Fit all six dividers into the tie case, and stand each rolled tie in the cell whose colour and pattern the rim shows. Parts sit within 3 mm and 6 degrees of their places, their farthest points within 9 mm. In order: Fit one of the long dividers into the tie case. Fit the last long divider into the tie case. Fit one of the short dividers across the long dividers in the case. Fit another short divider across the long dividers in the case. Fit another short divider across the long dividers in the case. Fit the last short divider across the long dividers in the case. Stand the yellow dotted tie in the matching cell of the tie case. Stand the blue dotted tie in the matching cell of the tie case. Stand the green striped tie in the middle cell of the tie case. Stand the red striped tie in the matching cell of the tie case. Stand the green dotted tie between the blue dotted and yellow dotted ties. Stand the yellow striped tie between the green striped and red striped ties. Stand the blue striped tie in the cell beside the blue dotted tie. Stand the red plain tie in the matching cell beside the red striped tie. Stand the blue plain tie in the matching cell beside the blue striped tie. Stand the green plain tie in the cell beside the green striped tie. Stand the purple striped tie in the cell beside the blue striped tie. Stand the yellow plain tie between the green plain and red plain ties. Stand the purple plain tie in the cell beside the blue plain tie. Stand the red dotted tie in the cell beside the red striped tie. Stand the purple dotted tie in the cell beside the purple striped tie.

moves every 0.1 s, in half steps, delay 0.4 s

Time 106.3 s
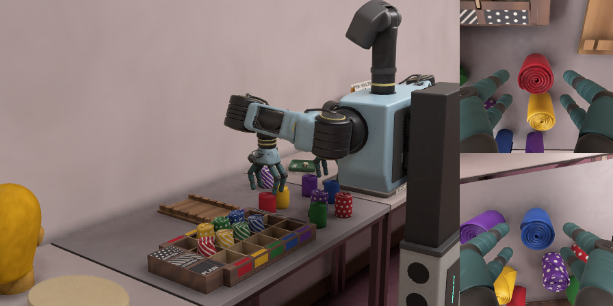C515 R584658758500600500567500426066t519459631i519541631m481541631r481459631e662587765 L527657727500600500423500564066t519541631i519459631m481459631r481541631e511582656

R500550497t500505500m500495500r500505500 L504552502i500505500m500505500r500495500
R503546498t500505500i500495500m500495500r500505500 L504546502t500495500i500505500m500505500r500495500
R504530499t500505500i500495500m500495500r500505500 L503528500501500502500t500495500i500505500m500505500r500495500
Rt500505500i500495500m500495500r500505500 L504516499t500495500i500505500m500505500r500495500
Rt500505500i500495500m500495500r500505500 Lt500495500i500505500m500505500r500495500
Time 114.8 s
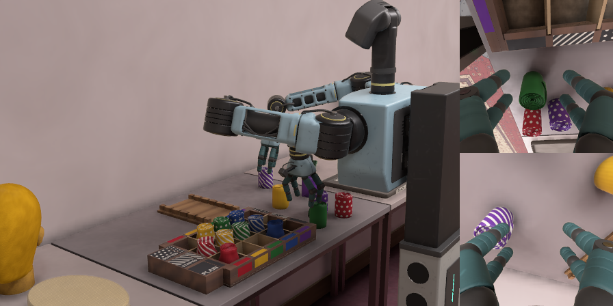C515 R530655785484599504475499403066t519459631i519541631m481541631r481459631e615585768 L554655694512599511431500572065t519541632i519459631m481459631r481541631e498579635

hold
R502500499
hold
hold
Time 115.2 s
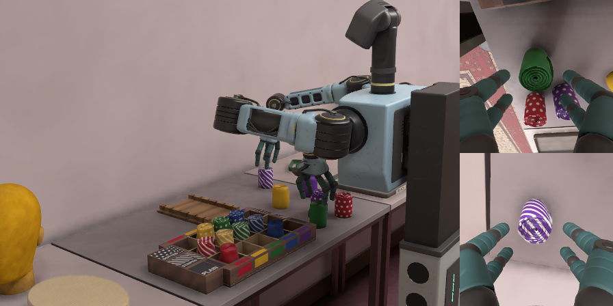C515 R530656801483598507460500408066t519459631i519541631m481541631r481459631e612587767 L564656702513598512432500573065t519541632i519459631m481459631r481541631e504581647

hold
R506526495t500505500i500495500m500495500r500505500 L503524500t500496500i500505500m500504500r500496500
R507548492 L503546500
R508558494m500495500r500505500 L503556500t500496500m500504500r500496500
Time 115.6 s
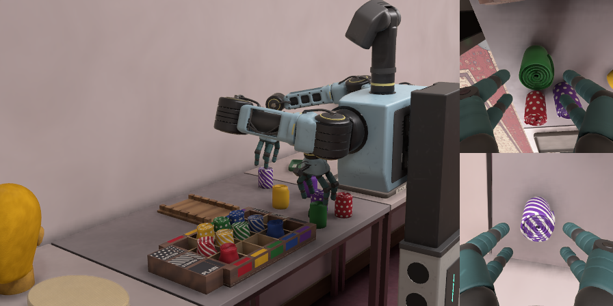C515 R530656802483598508460500408066t519459631i519541631m481541631r481459631e611587767 L565657702514598513432500573065t519541632i519459631m481459631r481541631e504581647

R506548495t500505500i500495500m500495500r500505500 L503550500t500496500i500505500m500505500r500495500
R508530497t500505500i500495500m500495500r500505500 L503532500500502500500t500495500i500505500m500505500r500495500
R508514497t500505500i500495500m500495500r500505500 Lt500495500i500505500m500505500r500495500
Rt500505500i500495500m500495500r500505500 Lt500495500i500505500m500505500r500495500
R506502498t500505500i500495500m500495500r500505500 L503502500500500500500t500495500i500505500m500505500r500495500
